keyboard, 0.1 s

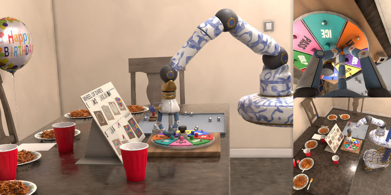R 71 470 1939, -3 100 3, -13 -3 99, 8, tips 0 -11 146, 11 6 146, -11 6 146. Base. Camera 1292, -1 16 99, 100 5 0

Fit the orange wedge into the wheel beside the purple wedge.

> f1 x8
